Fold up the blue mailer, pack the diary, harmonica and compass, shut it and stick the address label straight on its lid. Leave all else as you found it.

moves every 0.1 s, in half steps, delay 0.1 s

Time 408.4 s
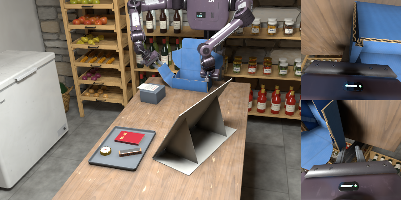C527 R510695751566574512427560533036e467604809 L585713716520586548409499541009e627608707

R553462479517494515500
R558472479516494513500
R558480476515494512500
R557490477511496510500
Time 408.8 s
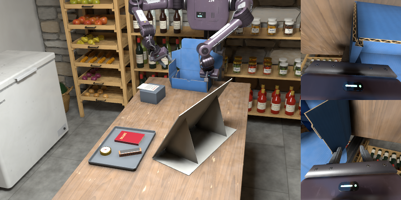C527 R521688746557579524420547536055e469601799 L585713716521586547409500541009e626608707

R552498478508498509500
R547508481510500512500e535498441
R546518482512500514500
R541530483510498515500
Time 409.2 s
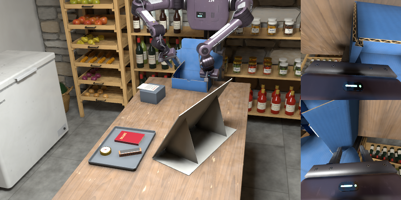C527 R532689741550581532415537539055e475600786 L585713716521586547409500541009e626608707

R535538487511498517500
R525542491513498520500e555508435
R514548496514500522500e559502437
R498550501514500525500e558506446
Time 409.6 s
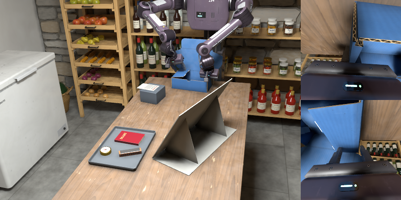C527 R538697738538583540411521540055e485602773 L585713716521586547409500541009e625608707

R487550509512500526500
R483540511508500519500
R485532510505500511500
R487526509503500508500
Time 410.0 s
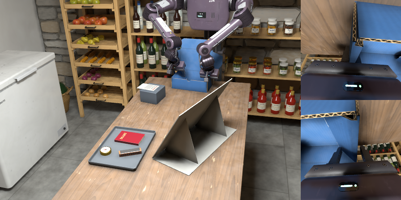C527 R536706739525585547409504542056e494604764 L585713716521586547409500541009e626608707

R490524507502500506460
R493514504501500504460
R498504504499498503460
R499500503
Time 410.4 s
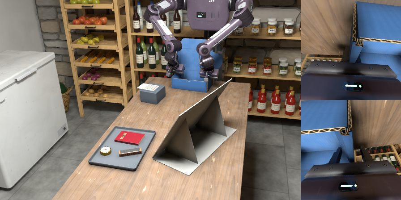C527 R534710740522585548409500541052e496607763 L584713716521586547409500541009e626608707

R499500503500500500460
R498498504500500500469
R498500504501500502500
hold
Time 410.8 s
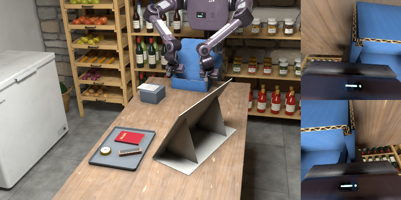C527 R534710740523585548409501541017e496606763 L584713716521586547409500541009e625608707

R503502501
hold
hold
R504518499499500498497
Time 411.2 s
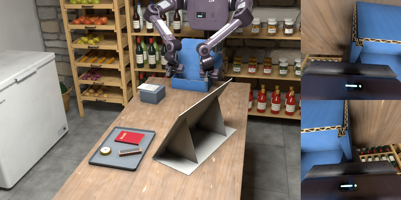C527 R533710740521585548409499541009e496606763 L584713716521586547409500541009e625608707

R503532501
R503534501
R504528502502502499506
R505520504501502497500
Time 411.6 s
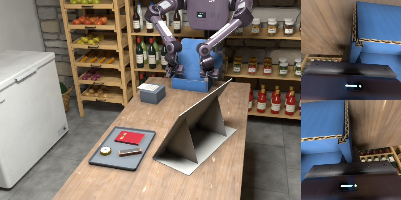C527 R533712740520586547409499541010e498607762 L585713716521586547409500541009e625608707

hold
hold
hold
R506506506 L502500503
R506500506505502497516 L502498503503500498517
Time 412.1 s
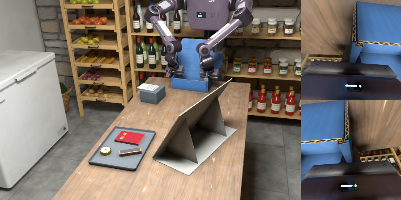C527 R533713739520586547409499541009e497608763 L585713716521586547409500541009e625608707

R506498506
hold
L503500505
hold
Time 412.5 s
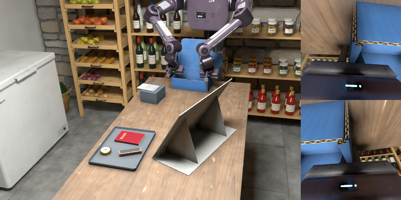C527 R533713739521586547409499541009e497608763 L584712716522585548409500541026e625608707

hold
hold
hold
R500494500 L502496499500500500500
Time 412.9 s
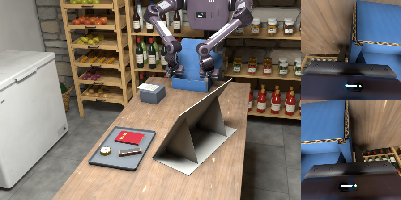C527 R534712740521586547409500541026e496608763 L585712716522585548409500541026e625608707

R489462476500500500500 L489464476498500501500
R476428449498500501500e526444481 L478426448497500502500e466444506
R467406443494500502500e523426485 L480410432492500503500e469428508
R463402450491500504500e514420496 L491410427486500504500
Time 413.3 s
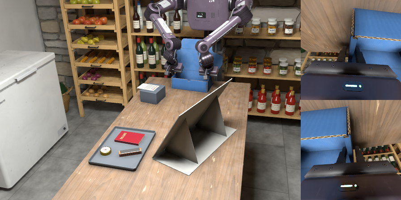C527 R531705734521586547409500542025e498602761 L582705710521586547409500541026e623602707

R461400473486500507500e487416520 L518420426478500510500
R458396491478500510500e463414546 L543434427468496514500
R457400507469500515500e442422572 L540454440463484512500
R458410516462500518500 L520472458463470510540
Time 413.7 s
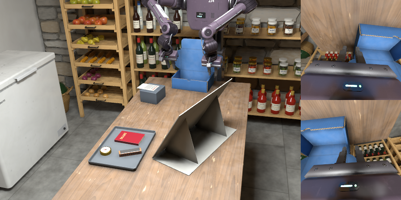C527 R522683726517592536409500541025e494582767 L584687693514594532408500539026e632587706

R465434516457500518500 L494490480472458504540
R474460512454500521500 L475502495478452503540
R483478507454500521500 L465508501482450502540
R491486504455500520500 L464510504484450501540
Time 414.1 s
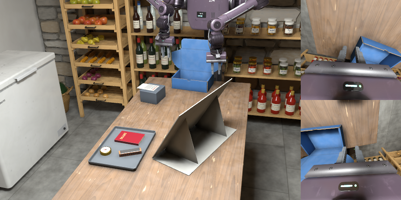C527 R514668729502600505409500542025e481572788 L585684687504599512401502511026e645585706

R498492504473500513500 L467512507484450501540
L469512508484454501540
L482506505491470501537
hold
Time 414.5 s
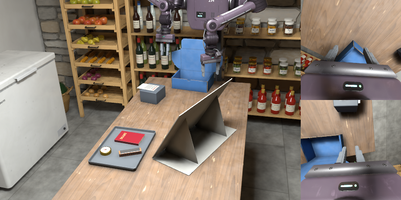C527 R513666729493598484409500542025e476572796 L577687688500600501403501474084e643589705

hold
hold
hold
R501498502
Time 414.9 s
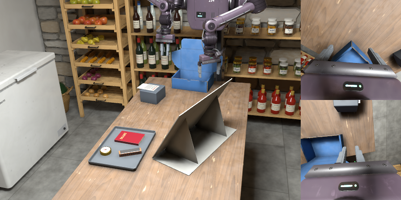C527 R513666729493599484409500541025e476572796 L576687688500600500405500469107e642589705

L502500503
L505500504
hold
hold
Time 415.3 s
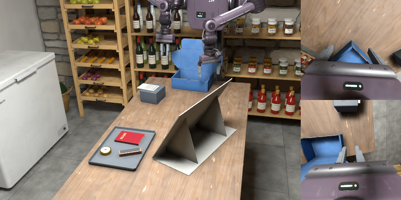C527 R513666729493599484409500541025e476572796 L576687689500600500405500469107e643589705

hold
B500498500
B501494500
B501487501
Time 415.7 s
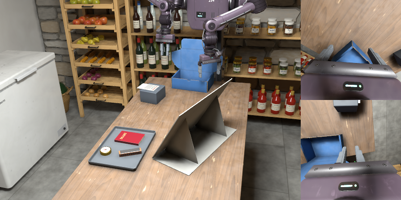C527 R512666729493599484409500541025e476572796 L576687689500600500405500469107e643589705

B502479501
B502472501
B503466501
B504460502
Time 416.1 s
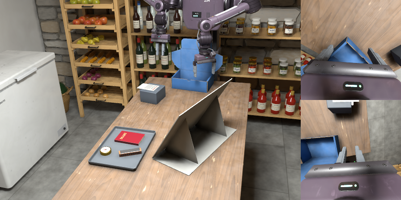C527 R503666732493599484409500541025e468572798 L567687692500600500405500469107e635589708

B505454502
B505450502
B505447503
B505443503
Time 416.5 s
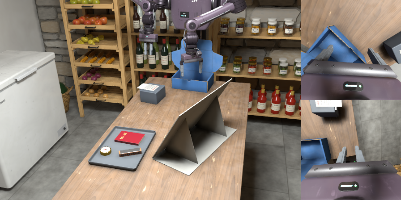C527 R484666738493599484409500541025e450572803 L548687698500600500405500468107e617589714

B505440503
B506438503
B506437503
B506436502
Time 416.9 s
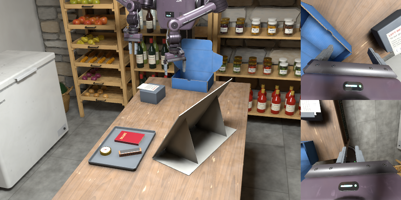C527 R459666745493598484408500540025e425572810 L523687706500600500405500468107e593589722

B506437503
B506439503
B505441503
B505444502
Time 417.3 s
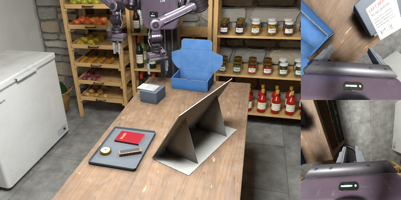C527 R433666752494599484408500539025e398572817 L497687713500600500406500467107e567589731

B505447502
B505451502
B504456502
B503462502
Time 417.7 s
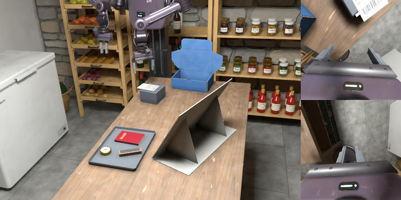C527 R411666758494599484408500538025e375572823 L476687720500600500406500466107e545589737

B503468502
B503475501
B502482501
B501488501
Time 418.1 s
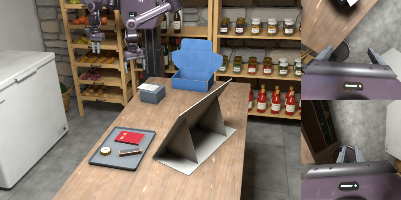C527 R399666761494599484407500538025e362571826 L464687723500600500406500466107e532589742

hold
B503496504
B508490512
B514482522
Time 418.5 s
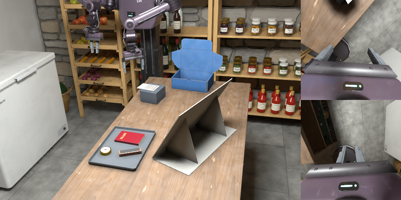C527 R398666761493598484407500537025e358572826 L463687723500600500406500465107e529589743

B521475530
B527468538
B532462545
B536458552
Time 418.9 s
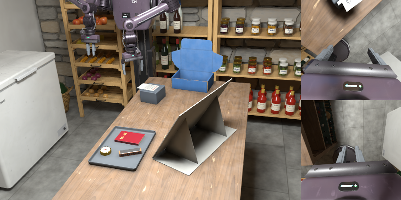C527 R392666747495599483404500527025e348572811 L461687717500600500410500456107e525589743

B539455557
B542452561
B544451563
B545450564
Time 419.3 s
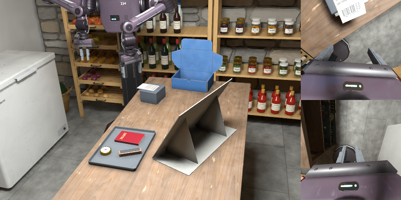C527 R387666723498598483400500510025e333572779 L461687705500600500420500440107e519589742

B544450563
B543451561
B540454558
B537458553
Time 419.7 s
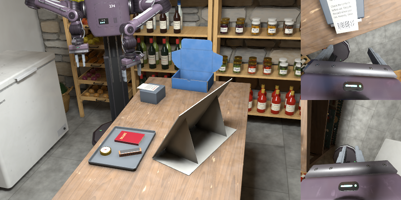C527 R387666696502599483400500491025e323572741 L462687693500600500433500426107e513589740

B533462548
B528467541
B522473533
B516480525
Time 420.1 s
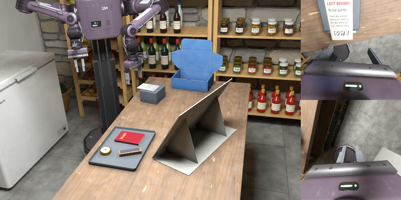C527 R390666677504599483403500477025e321571710 L465687684500600500444500417107e509589739

B511487516
B505494507
B503498502
B505497501
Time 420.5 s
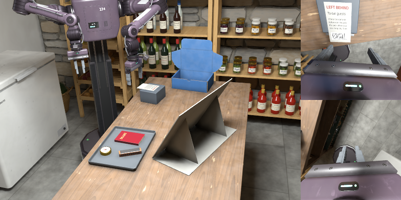C527 R392666671505599484404500473025e321571699 L466687681500600500447500415107e507589738

B511492503
B516488505
B521485506
B526482507
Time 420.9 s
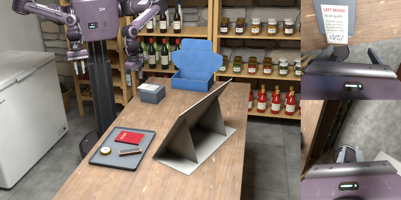C527 R392666666505598483404500472025e321572694 L466687677500600500448500415107e506589733

B530479508
B533476509
B536474510
B540473512
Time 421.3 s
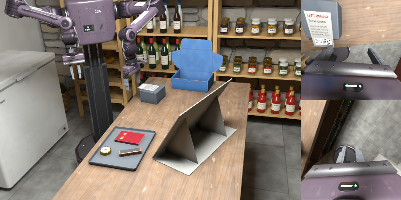C527 R390666649505599484405500469025e318572677 L464687662500600500450500413107e502589721

B542471512
B544469512
B546468513
B548468514
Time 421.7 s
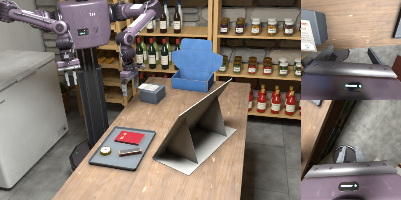C527 R388666627506599484406500466025e316572652 L462687642500600500454500411107e498589703

B549467514
B549466513
B548466513
B547467514
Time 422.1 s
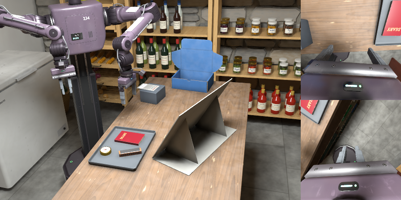C527 R388666601507599484408500462025e314572624 L461687620500600500457500410107e495589683

B546468513
B545469512
B543471512
B540473512
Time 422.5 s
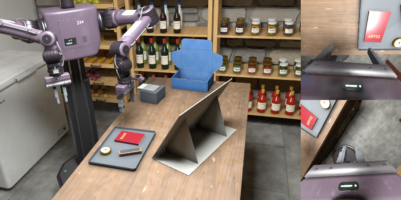C527 R388666578507599484409500458025e314572597 L460687599500600500461500408107e492589663

B536474511
B533476509
B529480508
B525483507
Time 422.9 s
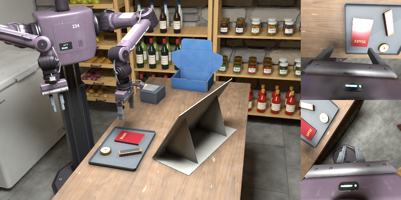C527 R389666559508599485410500455025e314572575 L460687583500600500464500407107e490589647

B521485506
B517488505
B512492503
B506495502
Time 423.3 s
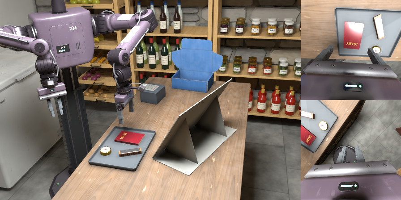C527 R390666549508599485411500454025e315571562 L461687574500600500465500406107e489589637

hold
hold
hold
hold
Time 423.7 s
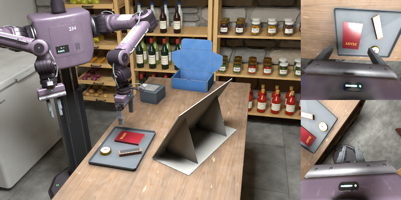C527 R390666548508598485411500454025e315571560 L461687573500600500466500406107e489589636

hold
hold
hold
hold
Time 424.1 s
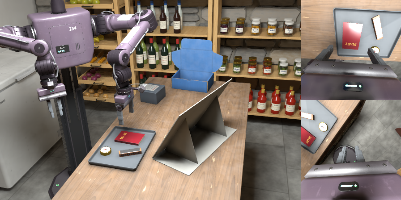C527 R390666548508599485411500454025e315572560 L461687573500600500466500406107e489589636

hold
hold
L504530499
L508560497
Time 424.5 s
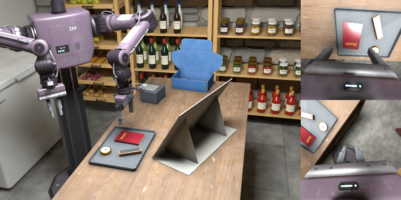C527 R390666548508598485411500454025e315572560 L461688573500600500466500406107e489589636

L508572497
L507570496
L504570499
L503566501
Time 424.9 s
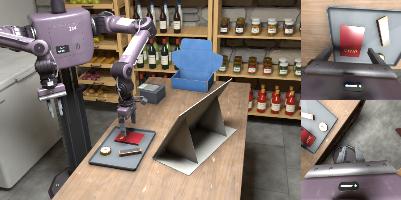C527 R390666548508599485411500454025e315572560 L463704572500600501466500406107e487597633

L501554502
L499538503
L499518503
hold
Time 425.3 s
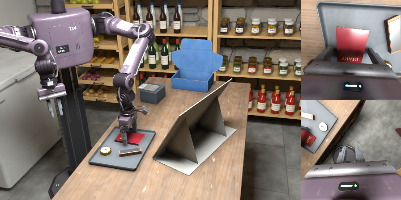C527 R390666548508599485411500454025e315572560 L463715572500600500466500406107e485605631

hold
L499498503500502500492
hold
hold
hold
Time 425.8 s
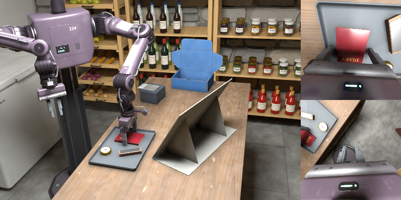C527 R390666548508599485411500454025e315572560 L463715572500600500465500406107e485605631

hold
L499498503498500501492
hold
L501498502500500500492
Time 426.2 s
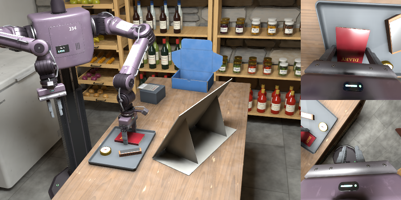C527 R390666548508599485411500454025e315572560 L463715572500600500465500406091e486605631

hold
L499498503500500500492
hold
hold
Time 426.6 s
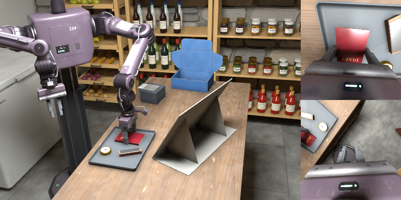C527 R390666548508599485411500454025e315572560 L463715572500600500465500406084e486605631

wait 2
L498446501e503464501
L501394504
L509380518498504497500
L521396539498510494500
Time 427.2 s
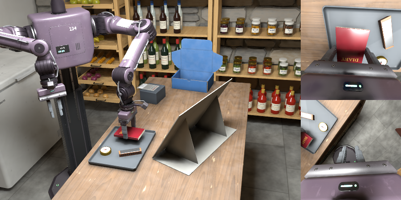C527 R390666548508599485411500454025e315572560 L463704572500600500465500406084e488598633

L539426567496520491500
L556458593494530487500
L563482607493534486500
L564490609493534486500e540488612
